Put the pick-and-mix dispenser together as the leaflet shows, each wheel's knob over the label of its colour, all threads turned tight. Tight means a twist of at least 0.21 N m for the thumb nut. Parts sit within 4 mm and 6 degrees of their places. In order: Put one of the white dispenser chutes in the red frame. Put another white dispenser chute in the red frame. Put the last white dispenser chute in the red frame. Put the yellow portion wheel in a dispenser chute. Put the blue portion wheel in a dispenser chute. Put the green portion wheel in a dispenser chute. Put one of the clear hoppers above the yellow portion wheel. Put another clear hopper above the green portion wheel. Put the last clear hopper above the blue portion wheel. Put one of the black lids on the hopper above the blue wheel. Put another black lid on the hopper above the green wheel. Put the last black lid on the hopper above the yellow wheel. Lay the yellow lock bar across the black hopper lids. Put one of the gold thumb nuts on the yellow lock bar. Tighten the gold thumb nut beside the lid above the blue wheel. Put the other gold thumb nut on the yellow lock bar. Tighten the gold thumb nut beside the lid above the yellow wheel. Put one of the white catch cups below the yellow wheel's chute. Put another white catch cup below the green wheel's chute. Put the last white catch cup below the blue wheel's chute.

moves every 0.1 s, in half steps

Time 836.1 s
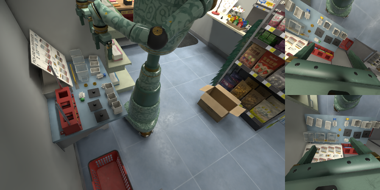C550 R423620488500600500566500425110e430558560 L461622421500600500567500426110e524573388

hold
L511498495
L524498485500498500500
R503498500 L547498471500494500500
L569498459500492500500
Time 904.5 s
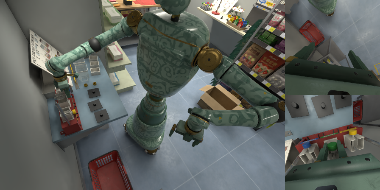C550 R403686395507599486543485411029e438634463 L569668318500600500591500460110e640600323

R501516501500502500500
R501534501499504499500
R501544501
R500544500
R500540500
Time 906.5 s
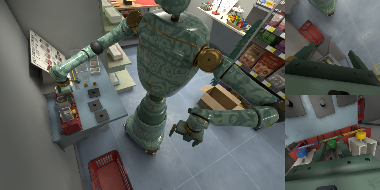C550 R403696395507599486542484411045e441638462 L569668318500600500591500460110e640600323

R504442513500500500540
R518440516500500500540
R535442522500500500540e494492542
R556442529501500499527
R572436534
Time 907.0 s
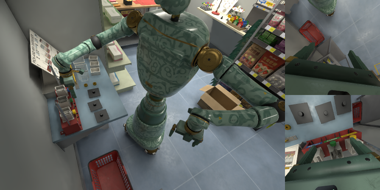C550 R411681401506599486541484410110e438635472 L569668318500600500591500460110e640600323

R579434538
R580436539
R581434538
R577436537
R567444532
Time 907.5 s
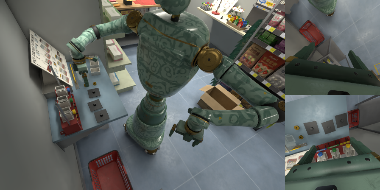C550 R431663410506599485542484410110e436625488 L569668318500600500591500460110e640600323

R556456526
R537468518
R525480512
hold
R504496501
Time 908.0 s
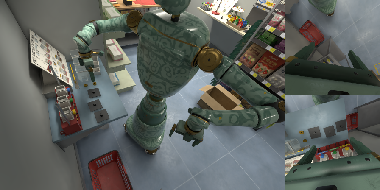C550 R438658413507599486541484410110e435620492 L569668318500600500591500460110e640600323

hold
hold
R501500501
R500500503e503508503
R500502506500504497500e506512506
R501504510499510493500e508512511
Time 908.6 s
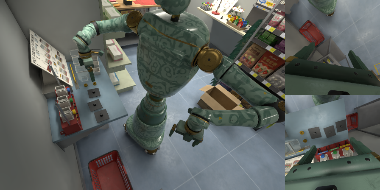C550 R438658414508599486540484410110e435621492 L569668318500600500591500460110e640600323

R501508516499514490500e511512520
R501510521497518489500e517514529
R500510528499524487500e521516533
R497510534499528484500e525516537
R495512541499530484500e528514543
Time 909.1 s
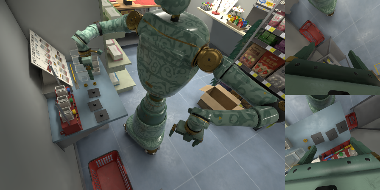C550 R438660420515597482521479405110e440624500 L569668318500600500591500460110e640600323

R492512547502532484500e530510546
R491510551503534486500e530504546
R488506554504536487500e530498549
R488504556504536487500e530494549
R486500555504534490500e529488544
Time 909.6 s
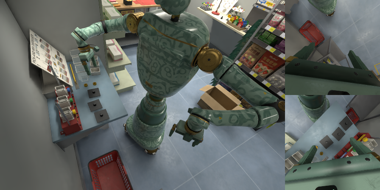C550 R435662433521595477487479403110e448625512 L569668318500600500591500460110e640600323

R488498554507532493500e526484541
R489496549507528493500e522478537
R488494545507524496500e519478531
R490492538507520496500e515478527
R491494531506516497500e511480520
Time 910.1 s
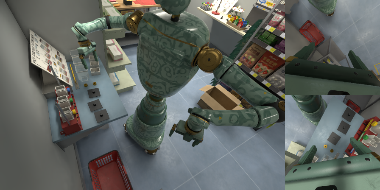C550 R432661446521595477463486408110e454621522 L569668318500600500591500460110e640600323

R493494524504514499500e507484513
R494496517504510499500e505488511
R498496510e501494504
Re500496503
hold
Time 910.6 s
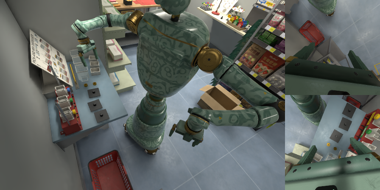C550 R431660450520595477456488411110e456618524 L569668318500600500591500460110e640600323

hold
hold
R494502503500504500500
R474504514503516497500
R446508533507534496500e501486507
R416510557509554494500e501478510
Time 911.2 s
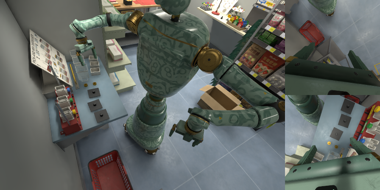C550 R425661453519595477445491417110e456617525 L569668318500600500591500460110e640600323

R397512575510566493500e501476510
R393510587511570495500e500474508
R404506588510566496500e498474507
R428504572507552499500e500482506
R460500545506530500500e501490504
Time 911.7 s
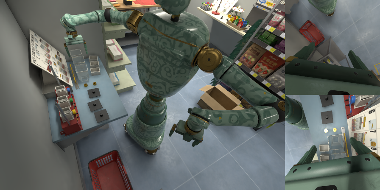C550 R401663473511596476409500459110e456611527 L569668318500600500591500460110e640600323

R484498518e501498501
R497500503501504501500e501500501
hold
hold
R501514501
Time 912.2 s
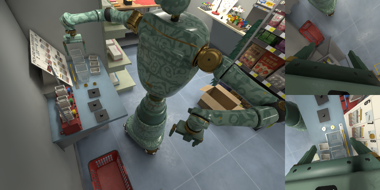C550 R399663475509597476407500464110e456610527 L569668318500600500591500460110e640600323

R501532501
R500554500
R499572501
R499586501
R500588500
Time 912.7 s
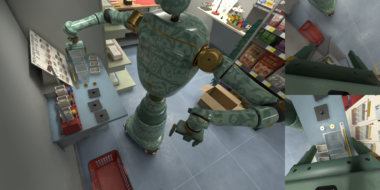C550 R399679476510597476407501464110e455612526 L569668318500600500591500460110e640600323

R501574501
R501558501
R500540500
R500524500
R500510500
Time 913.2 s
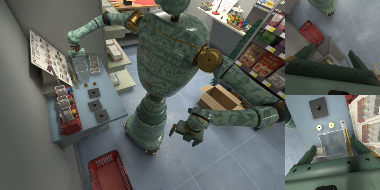C550 R399693476509597476407500464110e453616523 L569668318500600500591500460110e640600323

R500504500
hold
hold
hold
R500516497500498500500
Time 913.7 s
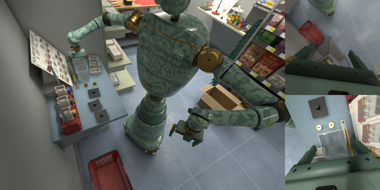C550 R399693476509597476407500464110e453616523 L569668318500600500591500460110e640600323

R500534497
R499546499
R500548500
R500540500
R500528500
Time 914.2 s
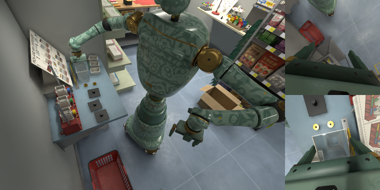C550 R399705475510597476407500463110e453624519 L569668318500600500591500460110e640600323

R500514500
hold
hold
R501500499501500501460
R500500500501500501460
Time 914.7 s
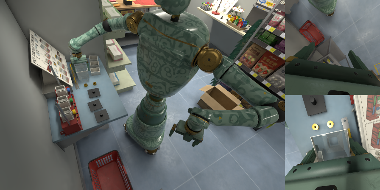C550 R399706475509597477407500463090e454626518 L569668318500600500591500460110e640600323

R500500500500500500460
R500498500500500500490
R500496500500500500490
R500480500500500500490
R501460496
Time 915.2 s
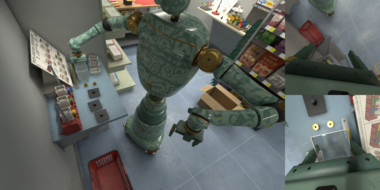C550 R399703475509597477407500463090e454624519 L569668318500600500591500460110e640600323

R509446475e496466513
R516442451
R524448424500498500500
R530456407499496499500
R531458397
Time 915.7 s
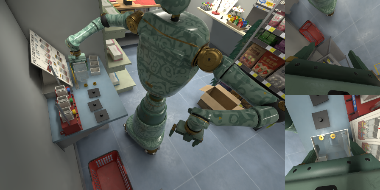C550 R404691458510597477408500462090e450617519 L569668318500600500591500460110e640600323

R533458396497498500500
R533460396
R531460397499498501500
R531460397500496500500e480544442
R531460397499496499500e478544432
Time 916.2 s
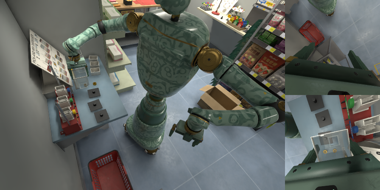C550 R413681430510597477408500460090e444625507 L569668318500600500591500460110e640600323

R531460397
R531460400497498500500e471512427
R528466414497496500500e460466444
R524474432e451422461
R518478447e452404465
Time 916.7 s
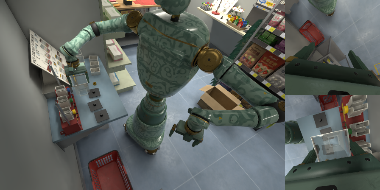C550 R420673408510597477409500458090e435621491 L569668318500600500591500460110e640600323

R516478451e460404461
R516476448e467406449
R516474442500498500500e474410442
R516474439e481420429
R518468424e489426416
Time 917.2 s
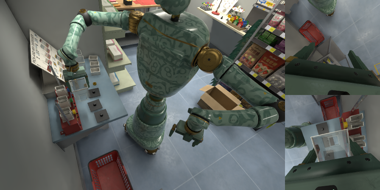C550 R425667392511597477410500457090e427598477 L569668318500600500591500460110e640600323

R516464410e496438404
R496468412499498501500e503460408
R469478425e507486421
R440486441e508506434
R426496455e509520444
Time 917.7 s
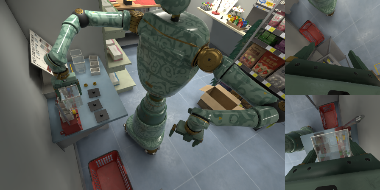C550 R417661372511597477410500456090e428590454 L569668318500600500591500460110e640600323

R427500465
R434498469
R451498478
R470500487
R485500496
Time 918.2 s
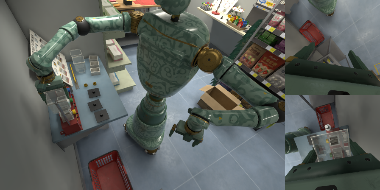C550 R405661365511597476410500456090e431594442 L569668318500600500591500460110e640600323

hold
hold
hold
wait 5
R501510501503500500500
R501520501503498500500
